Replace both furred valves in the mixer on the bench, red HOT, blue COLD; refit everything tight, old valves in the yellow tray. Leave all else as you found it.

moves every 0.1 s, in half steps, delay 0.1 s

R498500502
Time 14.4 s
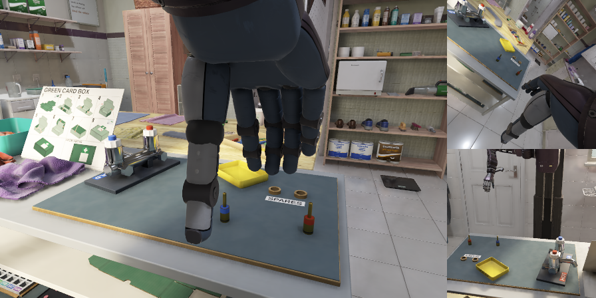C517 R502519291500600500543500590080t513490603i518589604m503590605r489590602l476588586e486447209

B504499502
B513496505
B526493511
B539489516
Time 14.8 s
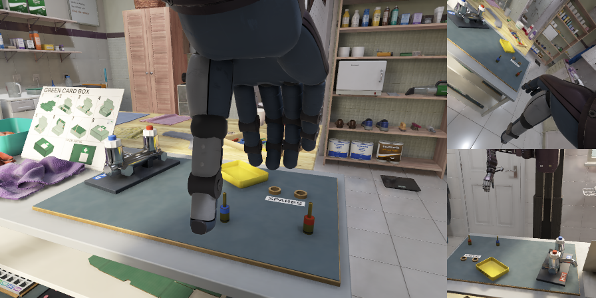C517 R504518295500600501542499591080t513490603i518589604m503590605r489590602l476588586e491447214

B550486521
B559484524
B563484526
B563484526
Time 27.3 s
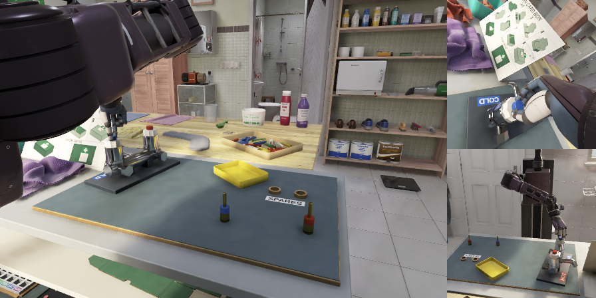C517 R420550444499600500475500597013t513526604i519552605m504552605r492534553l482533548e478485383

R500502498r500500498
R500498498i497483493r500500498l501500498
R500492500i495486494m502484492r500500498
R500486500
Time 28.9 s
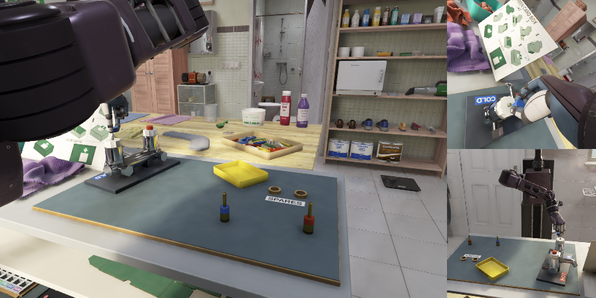C517 R423544442500600500475500597011t517528604i520551605m503552605r492535547l482535543e481482381

R583548456498500502500t495513495i498492497e580516471
R578572459e574534474
R564592463498500502500t500513495i498495498m501490495e558552483
R551602470t502513496i499496499
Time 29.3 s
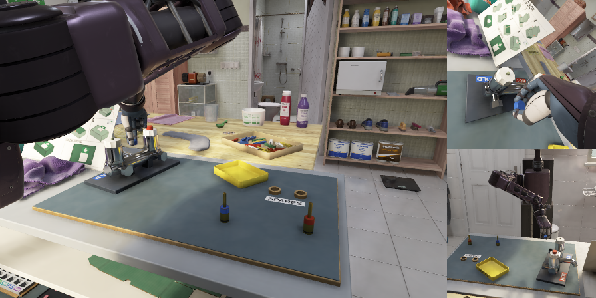C517 R440556433498600500476500597012t511527604i520549604m505554606r492536547l482535542e498486375

R539604478
R528602485500500502500
R515588491
R505570493t501509497i499497499m500492497e501548504
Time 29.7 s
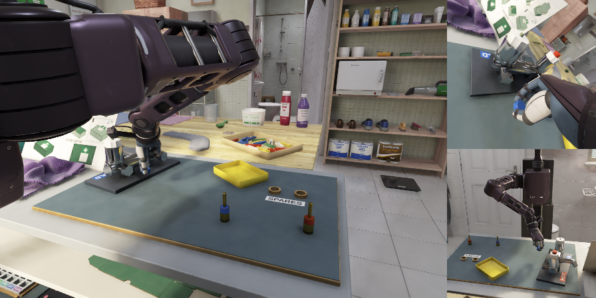C517 R446574430497600500475499597012t512526604i520549605m505554606r492536547l482535542e502497374

R500546498t500503499i499499499m500497499
R498532498t500499500i500501500m500501500
R498516498t500497500i500503500m500503500
Rt500495500i500505500m500505499
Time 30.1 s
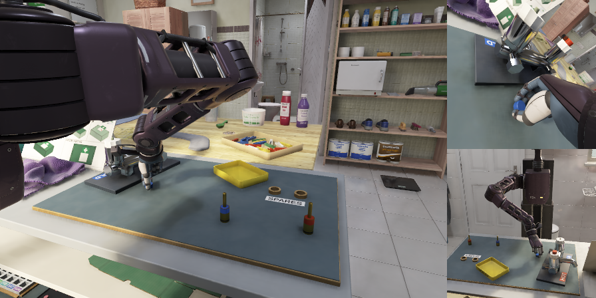C517 R447583430497600500475499597015t511525604i521550605m505556605r492536547l482535542e502505374

Rt501492501i501512501m501507500r500499504l500499503
R498500500t501495501i500513501m501507500r500499503
Rt501496500i499511500m501505500r500498506l500499505
Rt501497500i499503500r500500503l500499502
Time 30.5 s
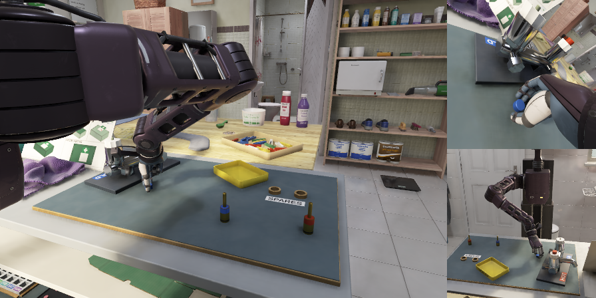C517 R447583430497600500475499597031t512520604i521563605m505563605r492535551l482534546e502505374

Rt501497500i499498500m500499500r500500503l500500501
R498492498r500500503l501499503
R498478498t501506500m500497500
R496454501t500507499m500498499r500499501l500500501
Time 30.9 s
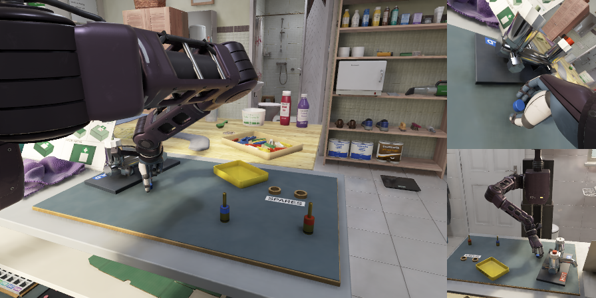C517 R447582430497600500475499597032t513517604i520561605m505562605r492534554l482533549e502505374

R494428501500500498500t500499500i500504500m500503500l500500501
R487406505t499488500i500509500m500509500
R477394508t499484501i500510500m500511501r500500501
R464394515500500498500e472420505
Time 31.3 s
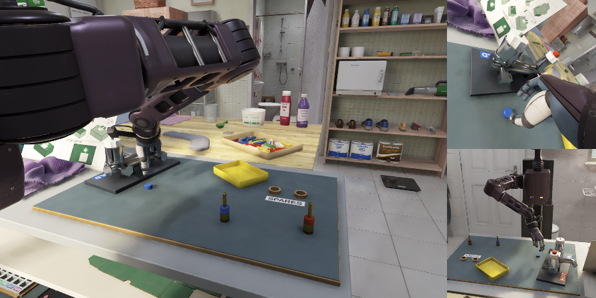C517 R445566431498600500476499597044t512512604i520569605m505569605r492534555l482532550e502493373

R451400521t500494500
R439412530499500496500
R423428535
R418448538502500498500
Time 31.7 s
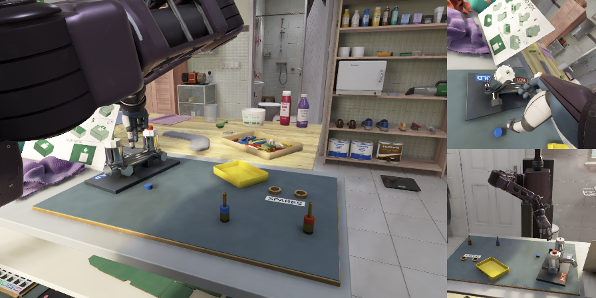C517 R434548436499600499476500597053t512507604i520572605m505572605r492534556l482532550e492481376

R420474538e422494529
R433496531
R453508523
R474510511
